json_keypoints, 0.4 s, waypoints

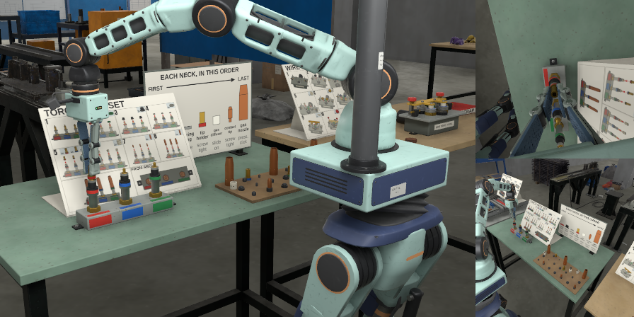R 528 431 154, 0 0 -100, 99 17 0, 13. Base. Camera -822 1045 586, 75 -60 -28, -62 -78 0
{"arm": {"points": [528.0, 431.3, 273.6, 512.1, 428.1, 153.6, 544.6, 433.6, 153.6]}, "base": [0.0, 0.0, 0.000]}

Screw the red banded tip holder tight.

{"arm": {"points": [526.3, 432.6, 275.6, 503.2, 438.1, 155.6, 550.2, 428.5, 155.7]}, "base": [-0.1, -0.2, 0.000]}
